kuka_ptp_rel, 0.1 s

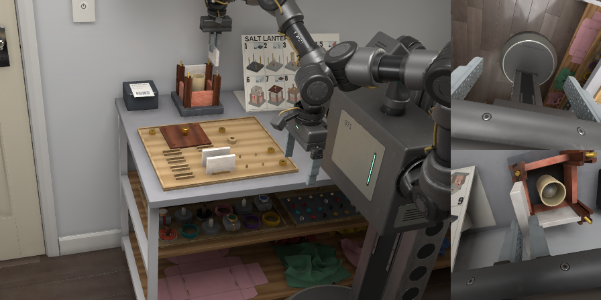R joints -16 131 -33 56 -71 61 -29, 276 -796 238, 0 0 -100, 100 -2 0, 11. L joints 161 15 -122 117 -45 56 -165, 370 112 307, 0 0 -100, 0 -100 0, 110. Torso joints 570. Base. Camera 933 1040 982, -32 -79 -52, -94 33 8

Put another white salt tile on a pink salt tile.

R: PTP_REL {A1 2.86, A2 -0.15, A3 -0.50, A4 3.80, A5 2.49, A6 -3.20, A7 3.69}
R: GRIP(0.0)
L: PTP_REL {A1 0.07, A2 0.05, A3 -0.02, A4 -0.02, A5 -0.03, A6 0.07, A7 -0.07}
